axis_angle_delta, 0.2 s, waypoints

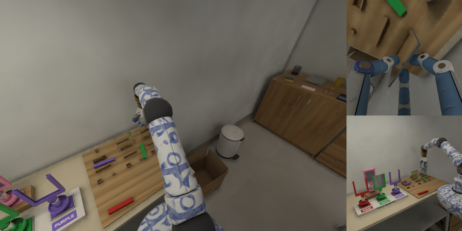R 648 -155 975, 0 0 -100, 100 -1 0, 20, tips 0 -17 147, 15 9 147, -16 9 147. Base. Camera 9 101 1618, 62 -45 -65, -59 -81 0

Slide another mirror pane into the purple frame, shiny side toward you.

position: 0.0 0.0 0.0; gripper: 1.1; thumb: 0.0 0.5 0.0; index: -0.4 -0.2 0.0; middle: 0.4 -0.2 0.0
base: 0.0 0.0 0.0
